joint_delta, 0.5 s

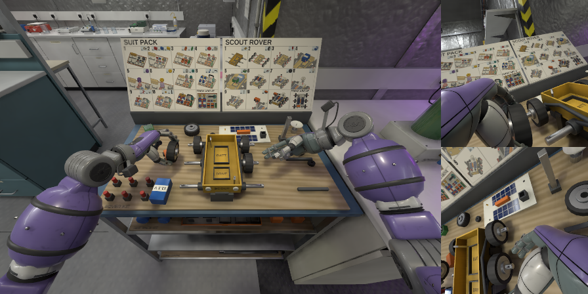R joints 54 35 -10 90 81 -89 62, 511 -162 945, -30 90 -32, 71 -1 -70, 76, tips 15 1 124, 24 92 126, 6 92 126, -10 41 66. L joints 32 31 -5 118 46 -51 15, 533 163 939, 34 -46 -82, -89 11 -43, 63, tips 15 -8 124, 24 -86 125, 6 -86 126, -10 -44 56. Torso joints 436. Base. Head 0 45. Camera 166 0 1322, 71 0 -70, 0 -100 0

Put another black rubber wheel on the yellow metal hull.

R500500500500500500500501t500500500i500500500m500500500r500500500 L423454517501490546534485t501480498i499509500m500510498r500500500 B500500500
